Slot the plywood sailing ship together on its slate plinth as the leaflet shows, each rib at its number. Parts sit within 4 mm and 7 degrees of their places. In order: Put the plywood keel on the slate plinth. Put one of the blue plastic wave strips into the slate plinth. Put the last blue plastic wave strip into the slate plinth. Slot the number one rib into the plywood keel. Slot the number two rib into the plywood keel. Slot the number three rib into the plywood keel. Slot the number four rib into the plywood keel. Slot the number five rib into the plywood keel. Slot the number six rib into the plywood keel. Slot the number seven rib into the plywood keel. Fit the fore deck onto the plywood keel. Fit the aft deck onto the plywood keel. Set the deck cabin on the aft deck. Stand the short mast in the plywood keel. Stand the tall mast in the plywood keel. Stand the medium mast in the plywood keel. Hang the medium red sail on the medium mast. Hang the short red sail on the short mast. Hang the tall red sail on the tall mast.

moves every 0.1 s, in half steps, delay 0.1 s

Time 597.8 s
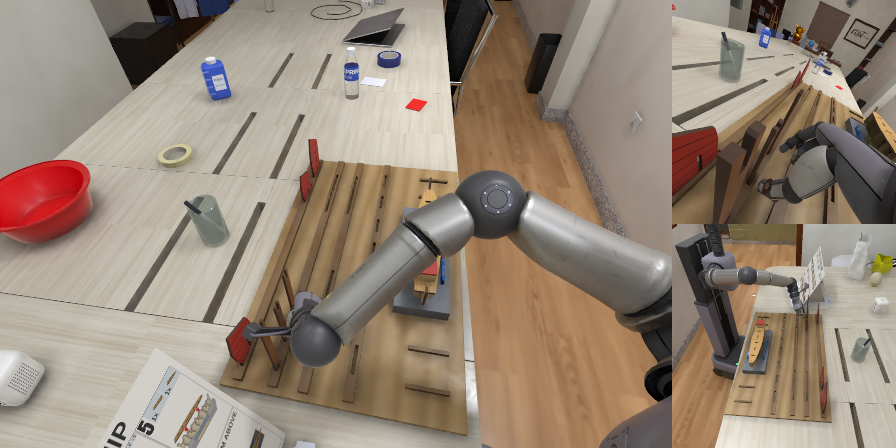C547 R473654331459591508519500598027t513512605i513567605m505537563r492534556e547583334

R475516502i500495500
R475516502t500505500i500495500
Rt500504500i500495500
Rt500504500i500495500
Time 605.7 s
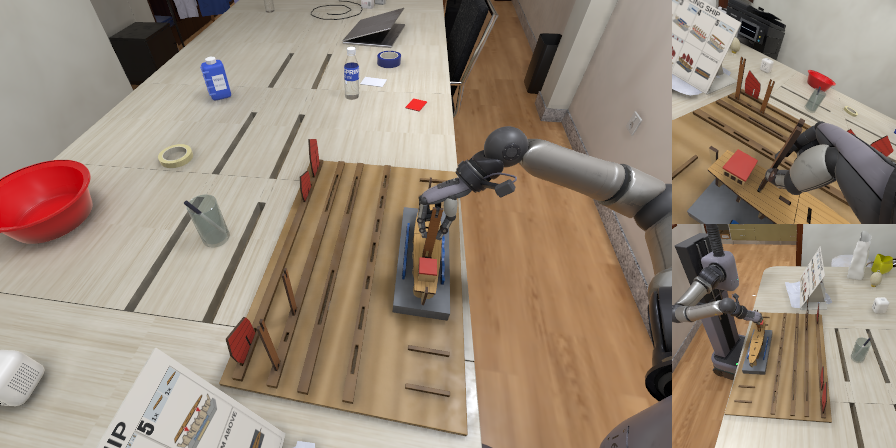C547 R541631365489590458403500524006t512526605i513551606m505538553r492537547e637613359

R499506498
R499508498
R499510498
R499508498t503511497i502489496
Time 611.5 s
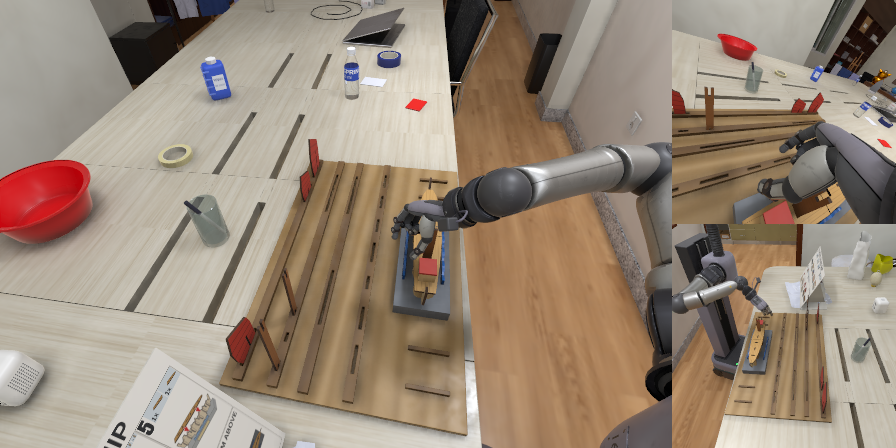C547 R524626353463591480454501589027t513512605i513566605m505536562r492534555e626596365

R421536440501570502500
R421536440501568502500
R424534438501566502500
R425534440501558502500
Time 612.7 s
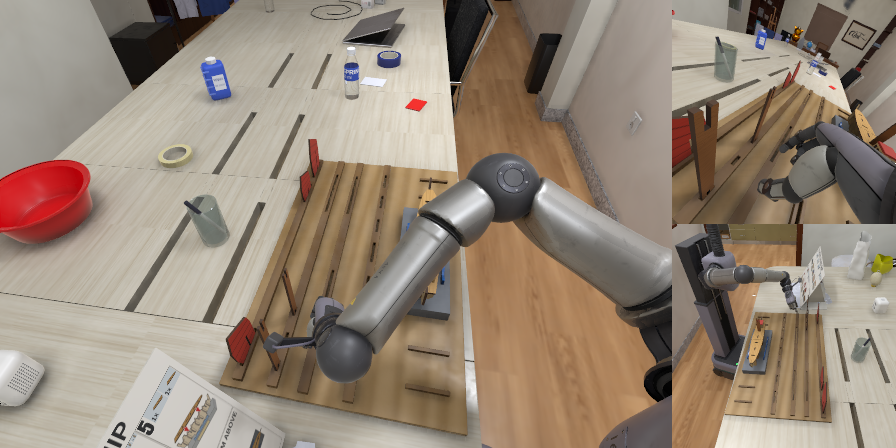C547 R480648322459591508519499598027t513512605i513566605m505536562r492534555e551579338

R438532461
R460520478
R478510490
hold
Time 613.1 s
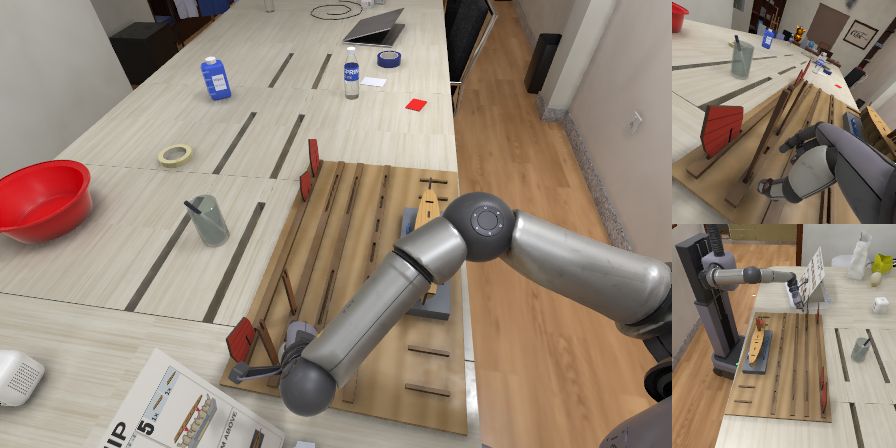C547 R471653315459591508519500598027t513512605i513566605m505536562r492534555e543586327

hold
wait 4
R504498498
hold
hold
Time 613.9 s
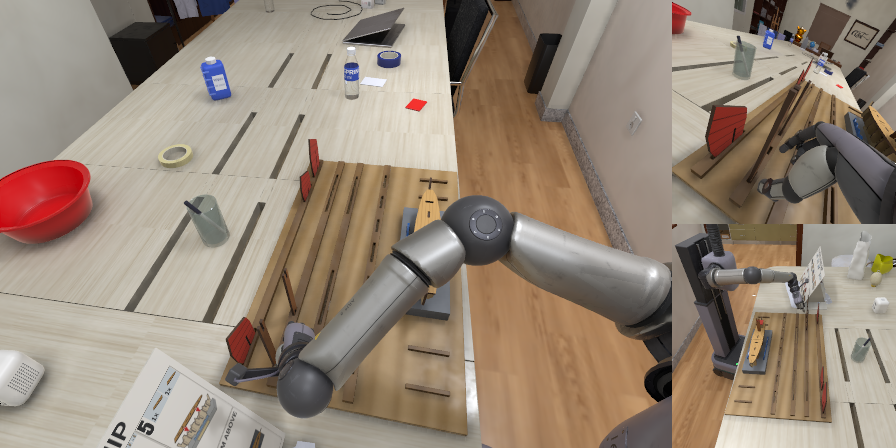C547 R470653315459591508518500598027t513512605i513566605m505536562r492534555e542587326

hold
hold
R490506502498500501500t500507500i500495500
R481514506
R474518506t500507500i500495500
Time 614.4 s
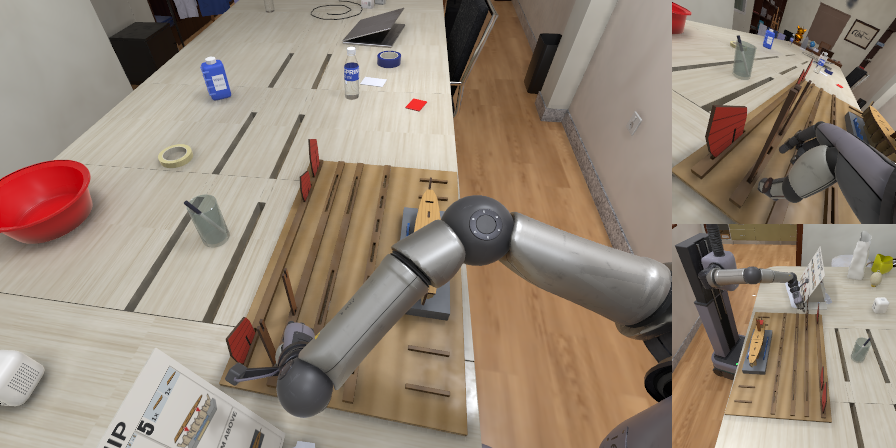C547 R469654316459591508518500598023t513514605i513564605m505536562r492534555e542587326

R474518506t500506500i500495500
R482510503t500505500i500495500
Rt500505500i500495500
Rt500505500i500495500
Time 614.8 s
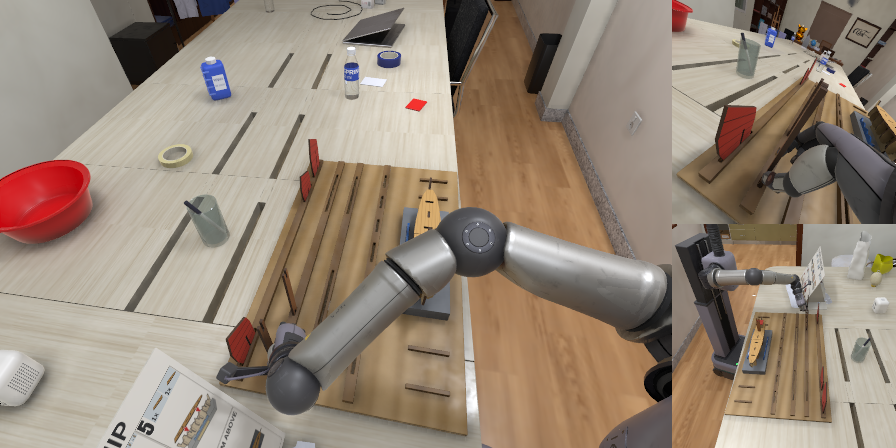C547 R465657317459591507518501598013t513521605i513558606m505536562r492534555e541590324

Rt500505500i500495500
Rt500506500i500494500
Rt500506500i500494500
Rt500504499i500496499
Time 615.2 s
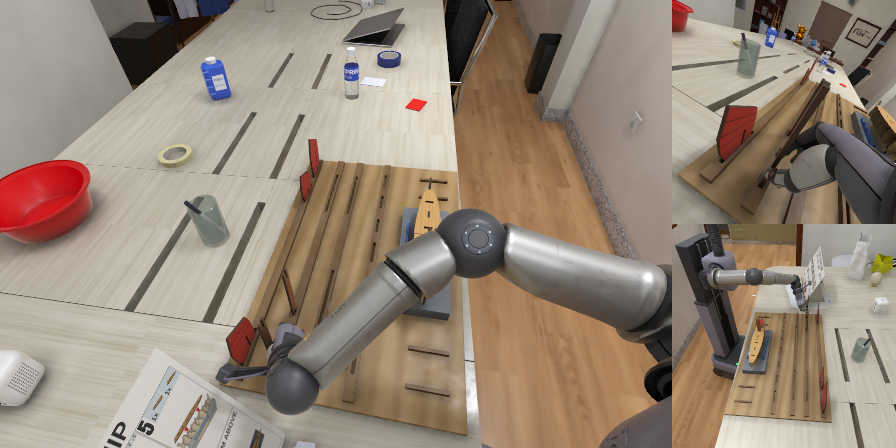C547 R465657317459591507518501598006t513526605i513554606m505536562r492534555e540590324

Rt500508497i501492497m500500499r500500498
Rt501511496i502489496m500500497
Rr500500497
R502488499t501512497i502489497m500500497
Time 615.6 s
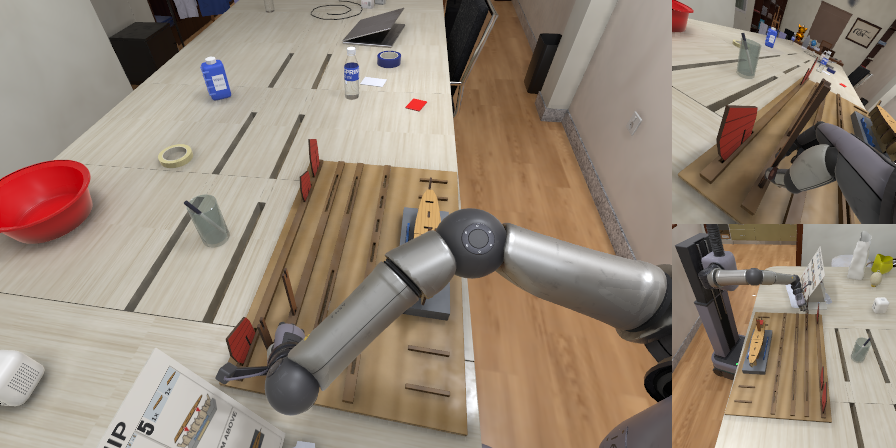C547 R465657317459591507518501598005t513527605i513552605m506537560r492534554e540590324

R502470499m500500497r500500498
R503442501500496500500r500500498
R506416504500488500500e523452525
R516402513500478500500m500500497r500500498e542440548
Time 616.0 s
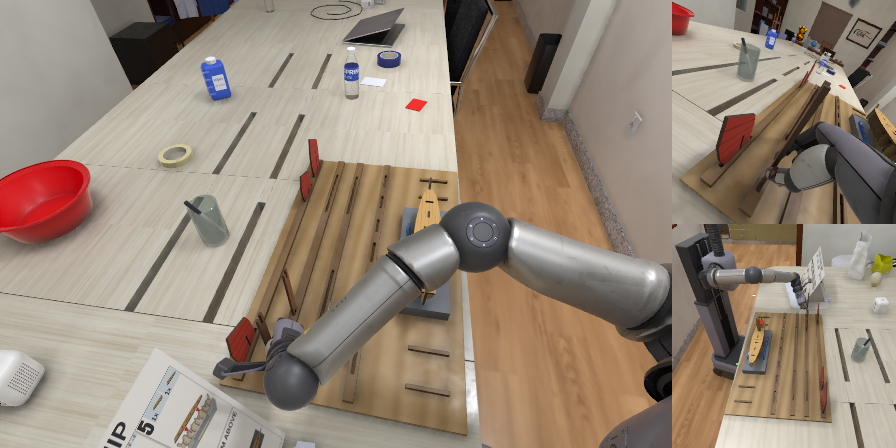C547 R465651317458591507517501599005t513527605i513553606m506537557r492534551e541588324

R533402527500468500500e559436569
R554418547501458502500r500500498e584436593
R578440567501450502500m500501498r500501498e615448615
R600462584500442500500e644466628
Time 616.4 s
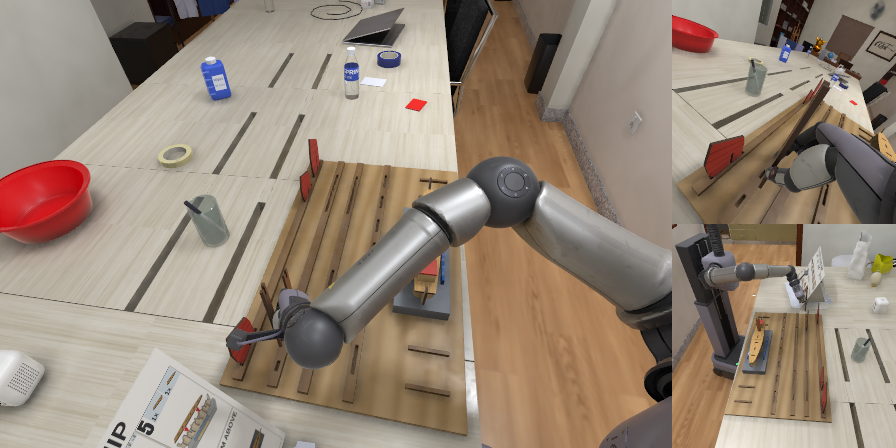C547 R471637322458591499499500600005t513527605i513553606m506537554r492534549e550578334

R614476596500436500500e671488630
R621486599500434500500e693512621
R624490600500432500500r500501499e707538602
R626492599500432500500e712562578
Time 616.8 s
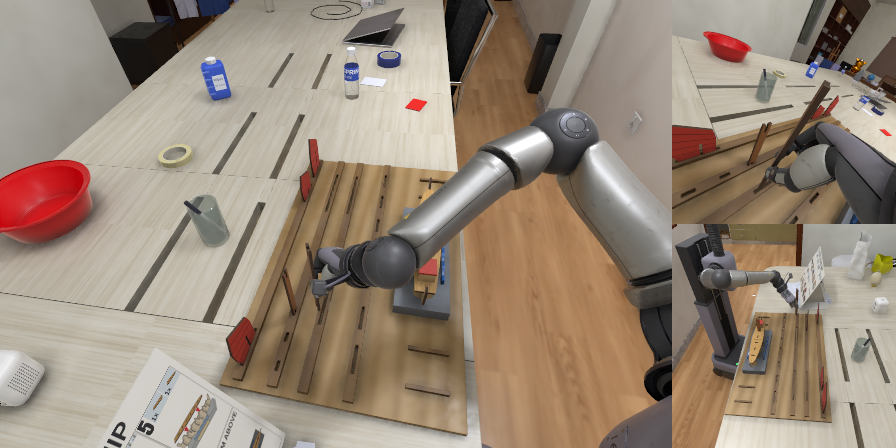C547 R488633338460590485464500593005t513527605i513553606m506538553r492535548e575574355

R625492602500430500500e710582551
R623492603500430500500e695598525
R621492603500430500500
R621492603501432502500
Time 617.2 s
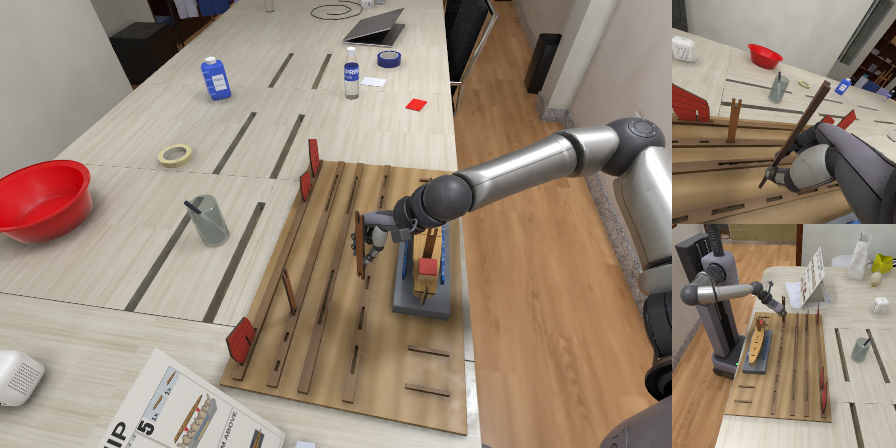C547 R509631355470591470431501573005t513527605i513553606m506538553r492536547e609585366

R621492603501430502500
R618492602501432502500
R614492598501434502500
R603492587502444504500
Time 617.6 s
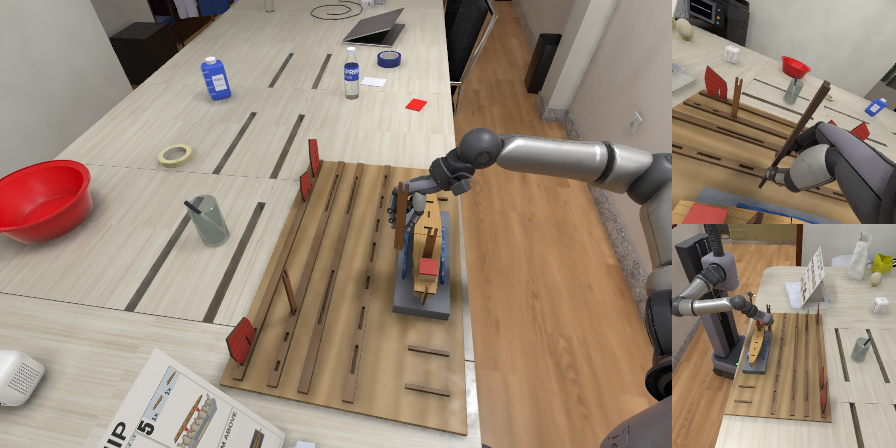C547 R529630372483590461410501543005t513527605i513553606m506538553r492536547e629601364

R589494573501458502500
R568500554501472502500
R545506535502484499500
R526508520502492499500
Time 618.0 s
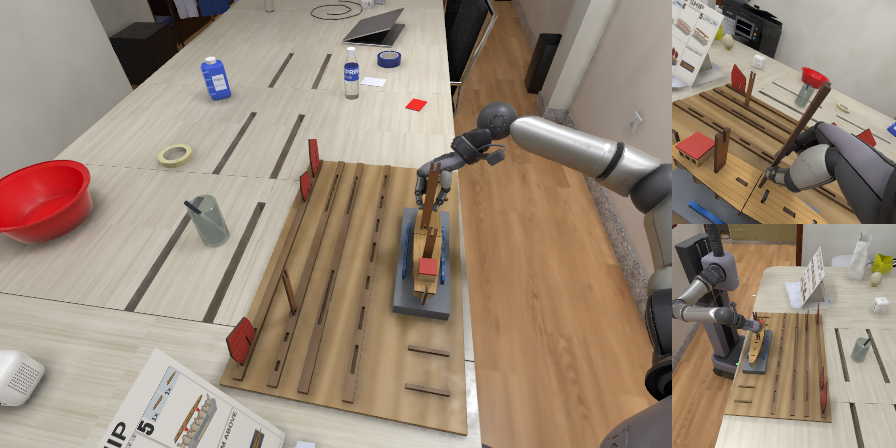C547 R543630384490590458402499521005t513527605i513553606m506538553r492536547e633605362

hold
hold
hold
R499500498
hold
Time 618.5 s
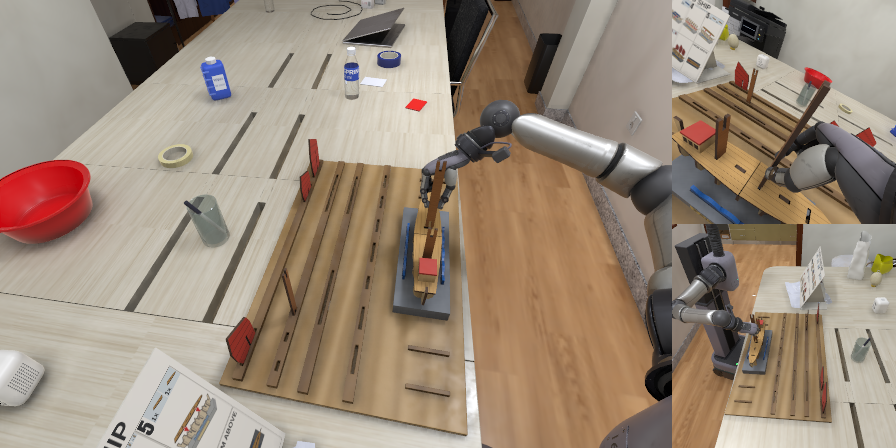C547 R546631386491590458402500519005t513527605i513553606m506538553r492536547e633606362

hold
hold
hold
R497500497
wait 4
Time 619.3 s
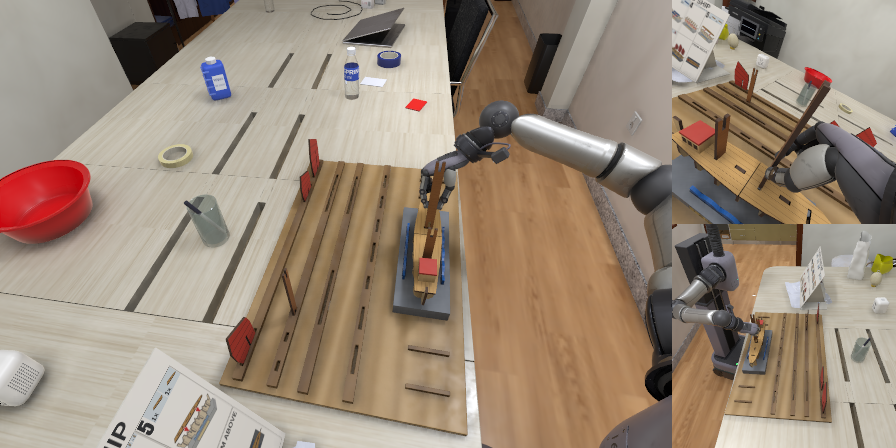C547 R545631386492590458402500519005t513527605i513553606m506538553r492536547e633605362

R499498498
R500496500500504500500
R500498500
R500502500
R499506498
R499510498t502511496r500501500
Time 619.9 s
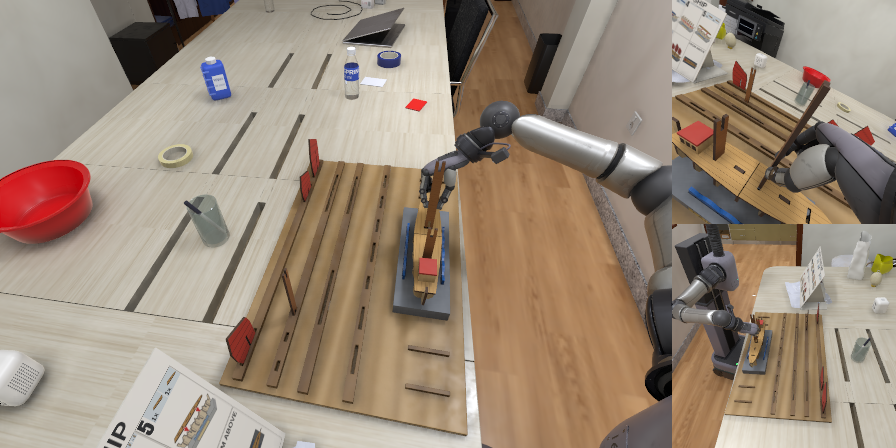C547 R545631386491590458402500521005t513527605i513553606m506538553r492536547e634606362

R499508498
R499506498
hold
R499504498
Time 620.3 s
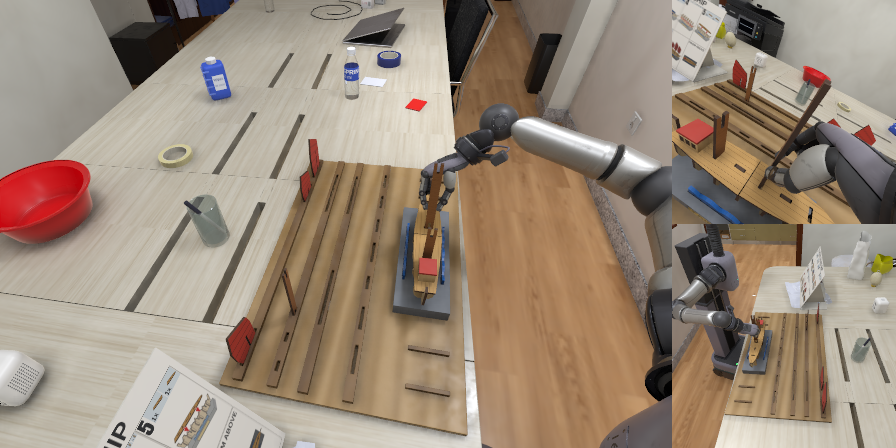C547 R545633386491590458402499521005t514527604i513553606m506538553r492537547e634606362

R499506498
R499510498
R499498498
hold
hold
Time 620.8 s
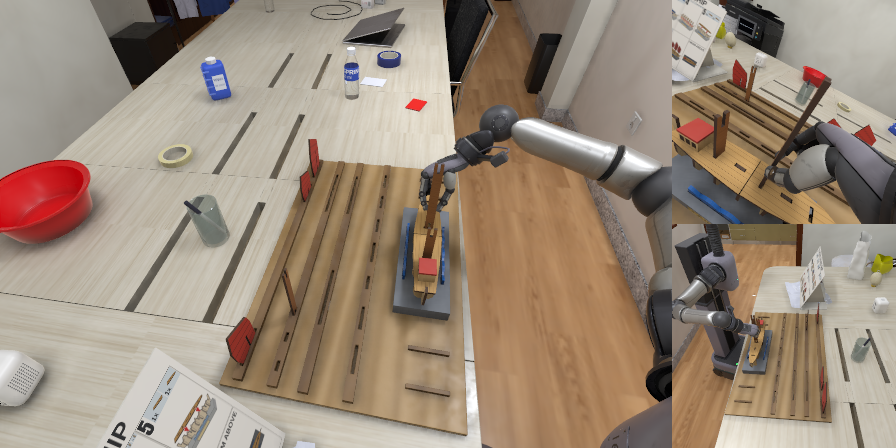C547 R545633386490590458402499521005t514527604i513553606m506538553r492537547e634606361

hold
hold
hold
R499492498
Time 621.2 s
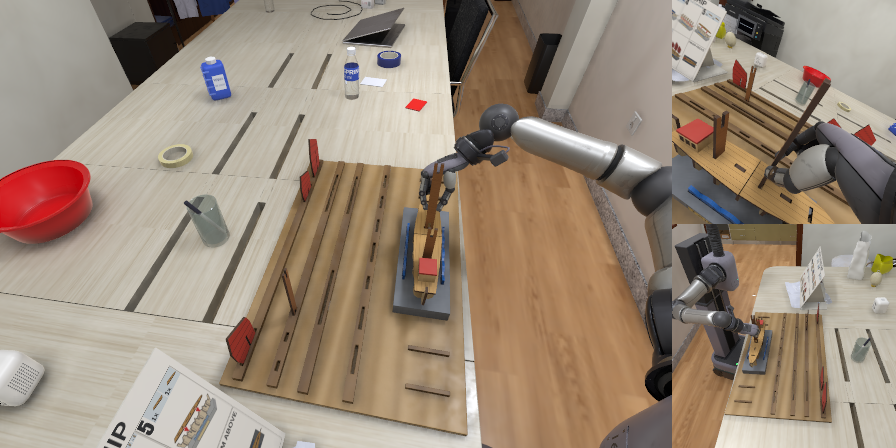C547 R545633386491590458402500521005t514527604i513553606m506538553r492537547e634606362

R499484498
R499486498t499510497i501488496
R499494498
hold
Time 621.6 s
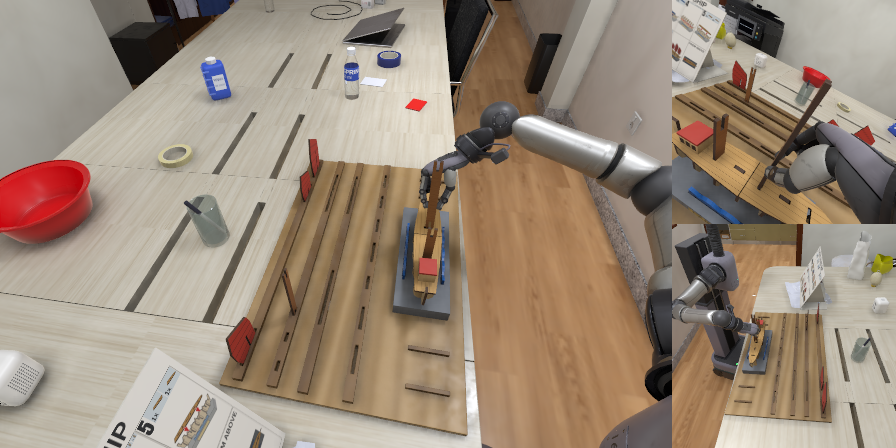C547 R545631386491590458402500521005t514527604i513553606m506538553r492537547e634606362

hold
hold
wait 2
R500500500503500501500
R500502500
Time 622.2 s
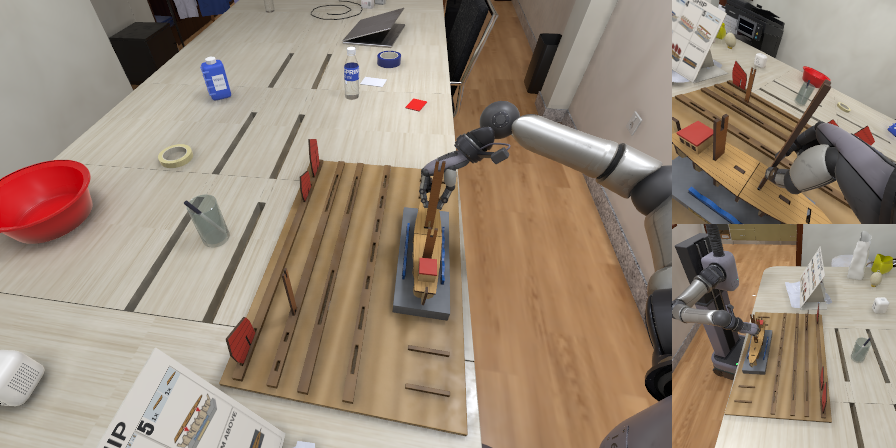C547 R545631386491590458402500521005t513527604i513553606m506538553r492537547e634606362

R499504498
R499508498
R499510498
hold
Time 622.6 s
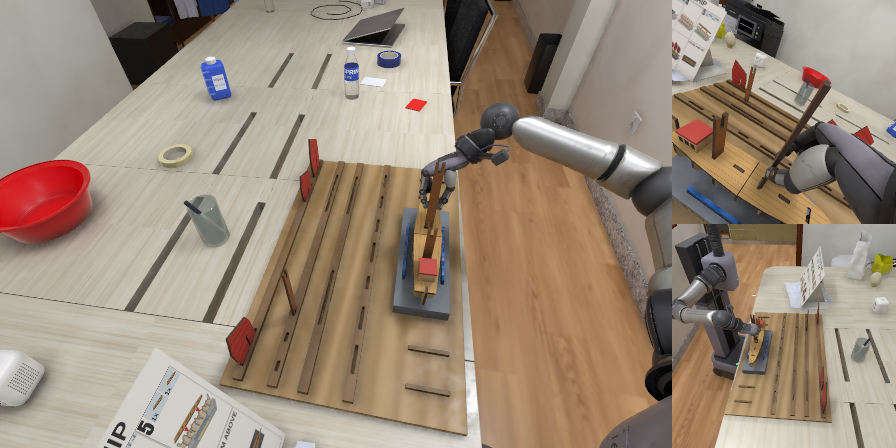C547 R545632386490591459402499521005t513527604i513553606m506538553r492537547e634606361

R499504498
R499504498
R499498498
hold
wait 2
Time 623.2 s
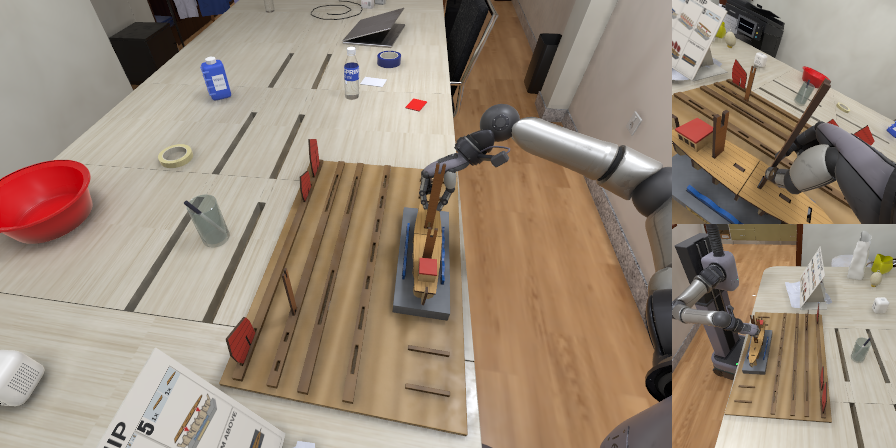C547 R545633386490591459402499521005t513527604i513552606m506538553r492537547e634606361

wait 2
R499492498
R499484498
R499486498
R499492498
R499498498
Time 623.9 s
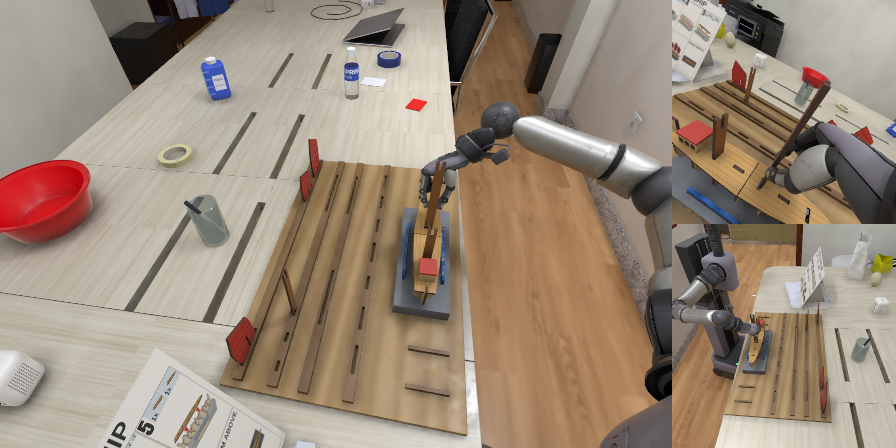C547 R545631386490591459402499521005t513527604i513552606m506538553r492537547e634606361

R499500498
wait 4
R499500498497500499500
R499502498
R499504498
R499506498
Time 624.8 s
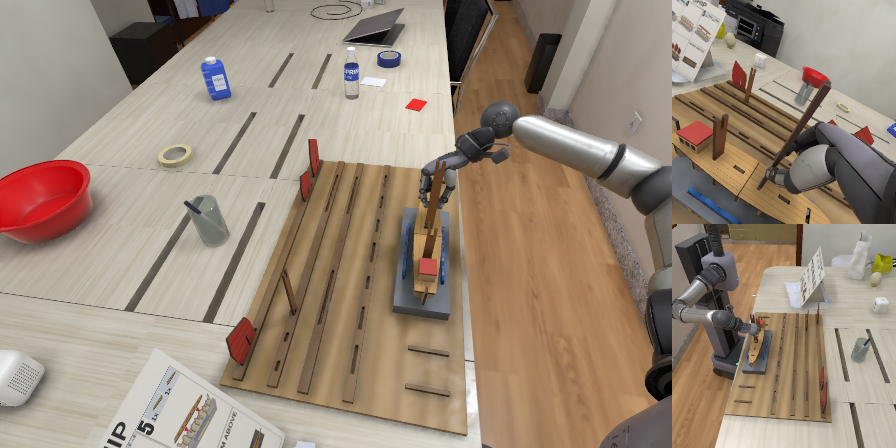C547 R545631386491590458402499521005t513527604i513552606m506538553r492537547e634606362

R499508498
R499510498
hold
R499504498
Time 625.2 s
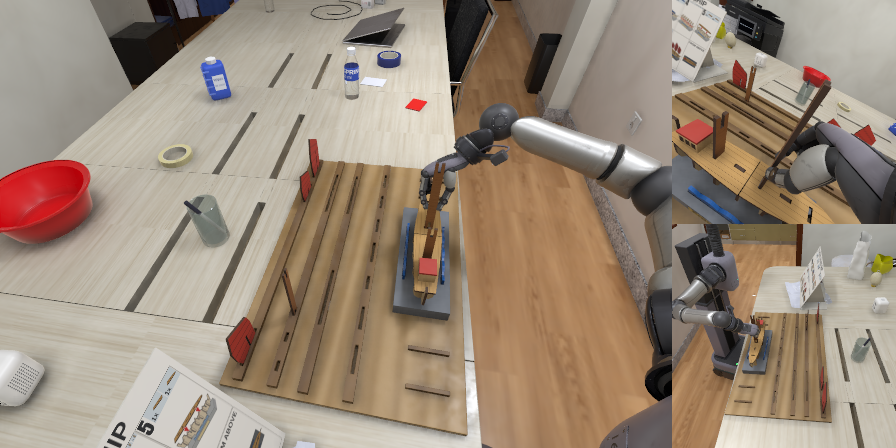C547 R545633386491590458402500521005t513527604i513552606m506538553r492537547e634606362

hold
R499504498
R499508498
R499510498
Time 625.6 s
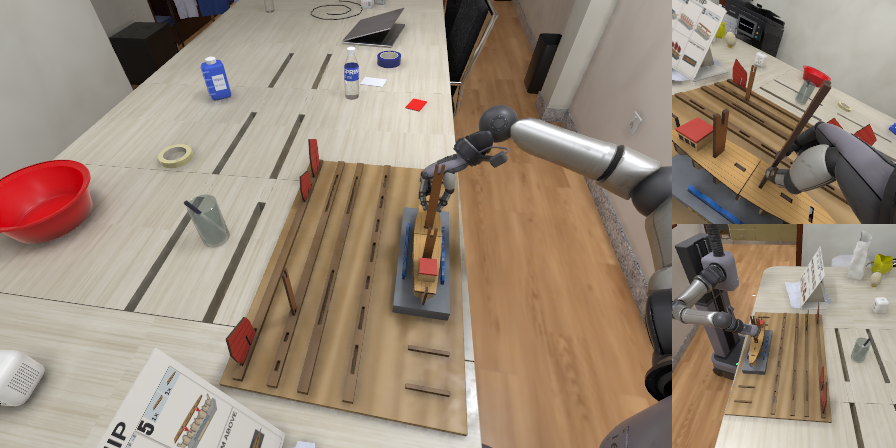C547 R545634386491590458402500521005t513527604i513552606m506538553r492537547e634606362

R499512498
R500514496500498500500
R500514496
R498514496
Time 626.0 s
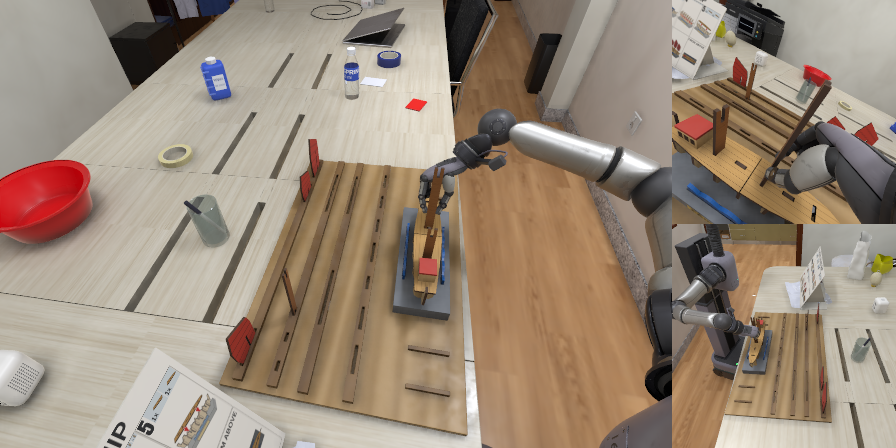C547 R545636386491590458402500521005t513527604i513552606m506538553r492537547e634606361

R499514498
R499514498
R499514498
R499514498
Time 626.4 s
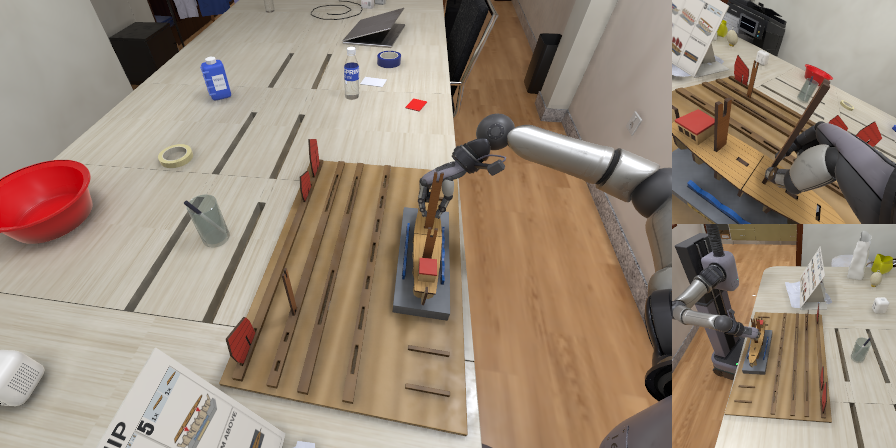C547 R545638386491590458402499520005t513527604i513552606m506538553r492537547e634607361

R499514498
R499514498
R501514497
R501514497
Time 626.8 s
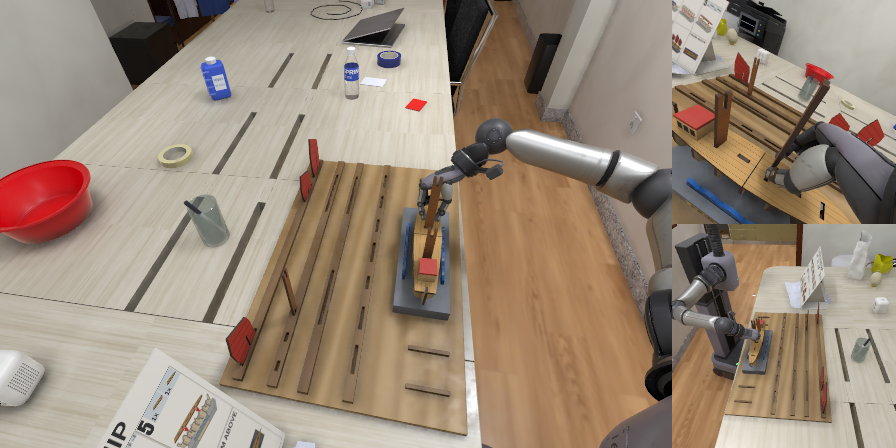C547 R545641386491590458402499520006t513527604i513552606m506538553r492537547e634607361

R501514497
R502514499
R500512500
R500510500
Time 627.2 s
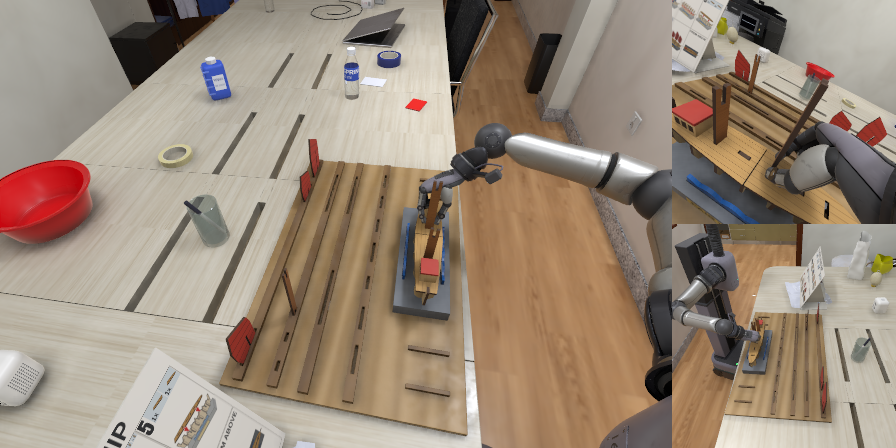C547 R545643386491590458402500520006t513527604i513552606m506538553r492537547e635607361

R499508498
hold
hold
hold
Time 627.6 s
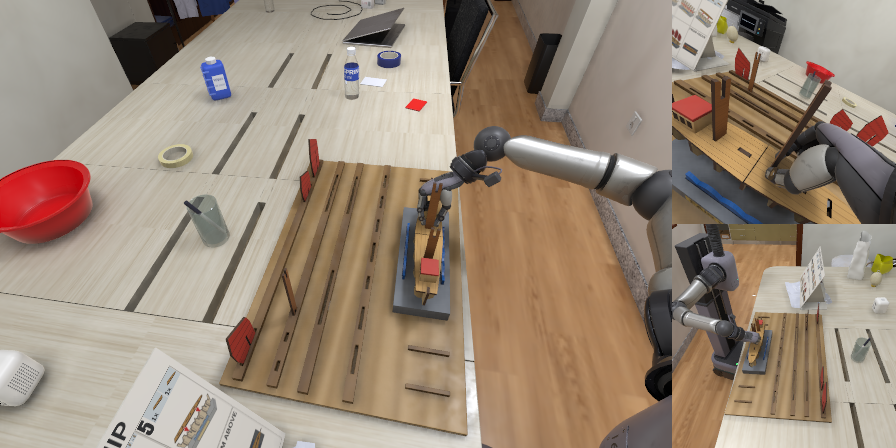C547 R545645386491590458402499520005t513527604i513552605m506538553r492537547e635607361

R499498498t501508498i502490497
R499496498t500503499i500496499
Rt500499500i500501500
Rt500498500i500502500
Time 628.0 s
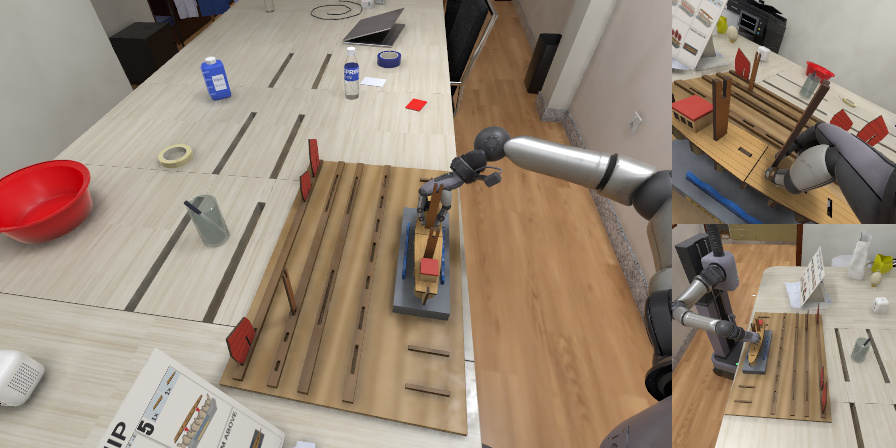C547 R545645386491590458402499520006t513526605i513552606m506538553r492537547e635608361

Rt500497500i500503500
Rt500496500i500504500
Rt500492500i500508500m500499504r500498503
Rm500500505r500499504
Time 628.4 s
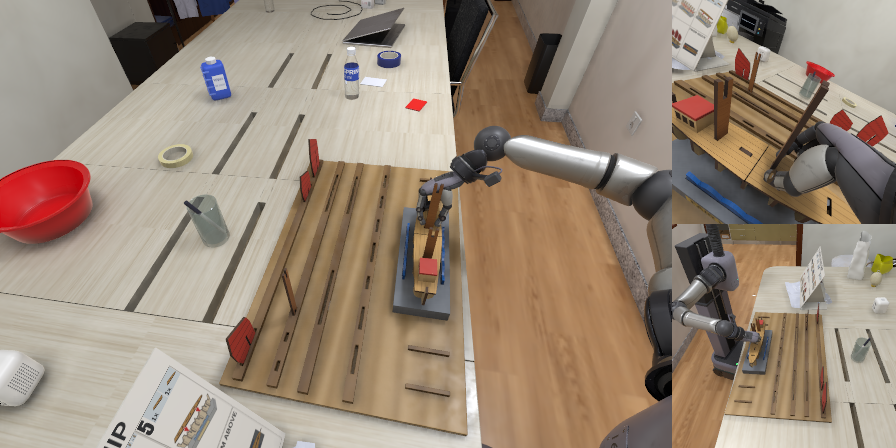C547 R545645386491590458402499520011t512523605i513556606m506538553r492537547e635607361

Rm500500505r500499504
Ri500501500m500500505r500499505
Rm500499504
Rm500499503r500499503
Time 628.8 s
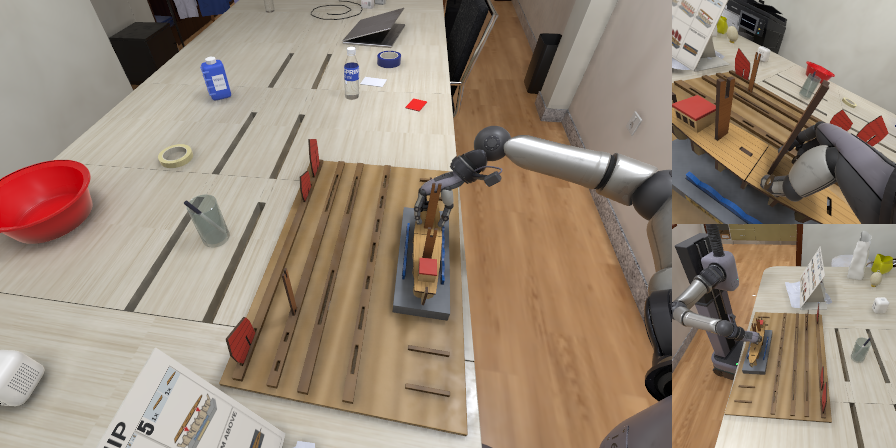C547 R545645386491590458402499520020t512517605i513562606m506537559r492535552e635607361

hold
Rr500500501
Rm500500501
hold
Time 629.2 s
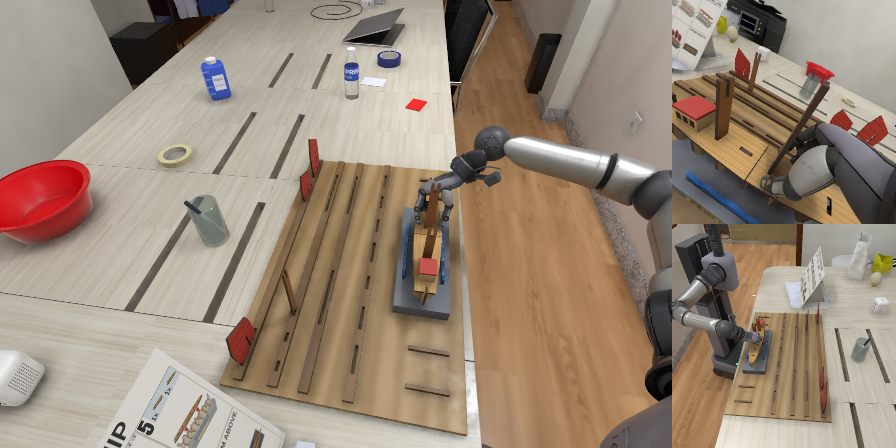C547 R545645386491590458402499520020t512516605i513562606m506536562r492534555e635607361

hold
hold
hold
R502482510t501495500i500505500
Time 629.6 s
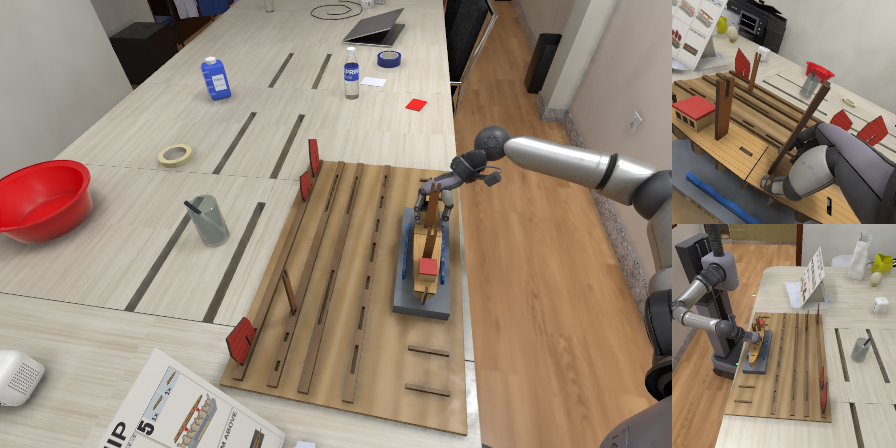C547 R545645386491590458402499520020t512516605i513562606m506536562r492534555e635607361

R505460522
R508432540t500496500
R509412553
R503406553
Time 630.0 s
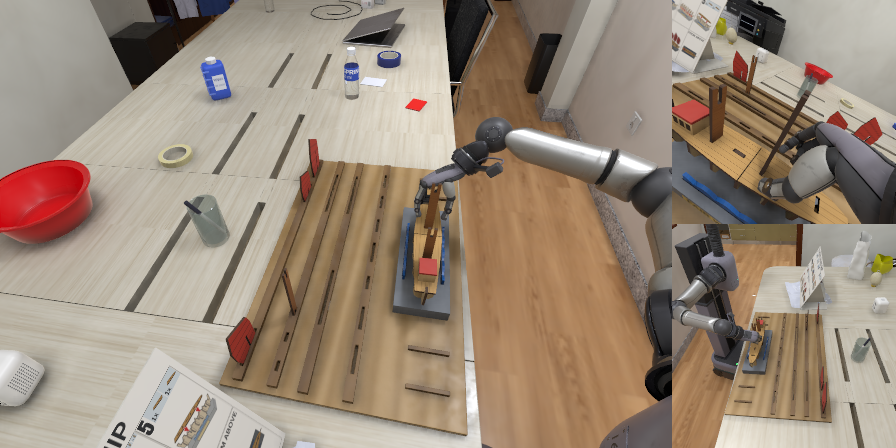C547 R546640389491590458402499520026t513512605i513566606m506536562r492534555e633606362

R490410543
R470434521
R448460496
R426492468
